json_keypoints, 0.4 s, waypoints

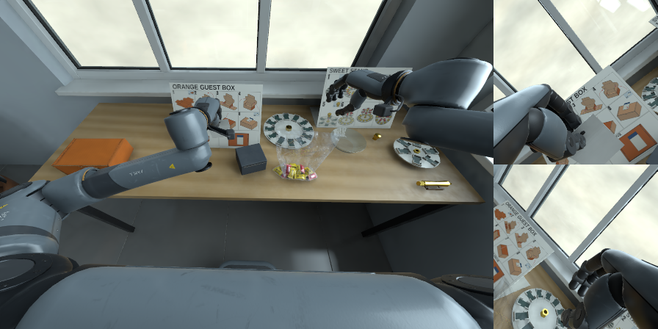R 549 -250 1145, 36 13 -92, 85 36 38, 30, tips 17 24 124, 26 70 124, 6 70 125, -15 70 121. L 558 113 1067, 42 0 -91, -91 2 -42, 0, tips 17 -39 123, 24 -53 124, 6 -50 125, -13 -42 57. Base. Head 1 55. Camera 123 1 1434, 58 1 -82, 2 -100 0
{"right": {"points": [506.7, -265.6, 1255.9, 528.2, -258.5, 1135.5, 570.7, -240.6, 1154.4], "thumb": [16.9, 23.6, 123.8], "index": [25.6, 69.6, 124.4], "middle": [5.6, 70.2, 124.9], "ring": [-14.7, 70.2, 121.1]}, "left": {"points": [507.6, 113.4, 1175.4, 549.1, 113.3, 1062.4, 567.3, 112.8, 1070.8], "thumb": [16.9, -39.2, 122.8], "index": [24.0, -52.9, 123.9], "middle": [5.6, -50.1, 124.7], "ring": [-13.5, -42.1, 56.6]}, "base": [0.0, 0.0, 0.000], "head": [0.024, 0.954]}

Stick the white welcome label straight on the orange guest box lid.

{"right": {"points": [506.4, -265.4, 1256.3, 527.7, -258.5, 1135.8, 570.6, -240.5, 1154.9], "thumb": [17.0, 23.0, 123.6], "index": [25.5, 69.8, 124.4], "middle": [5.6, 70.3, 124.3], "ring": [-14.9, 70.2, 121.1]}, "left": {"points": [507.1, 209.7, 1243.3, 543.9, 201.0, 1129.0, 561.8, 196.6, 1136.8], "thumb": [17.8, -48.2, 119.8], "index": [24.0, -47.9, 122.0], "middle": [5.6, -44.3, 121.3], "ring": [-13.3, -41.8, 56.7]}, "base": [0.0, 0.0, -0.001]}
